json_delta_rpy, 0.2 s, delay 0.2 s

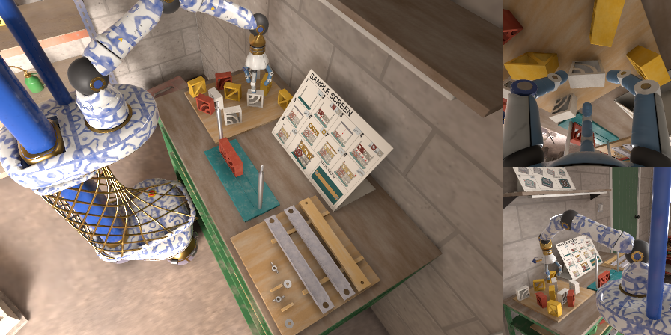R 639 -14 118, -4 -5 -100, 32 -95 4, 67, tips 0 -41 146, 36 20 147, -36 21 147. Base. Camera 117 -928 992, 28 51 -81, 88 -48 0

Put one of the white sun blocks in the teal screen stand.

{}
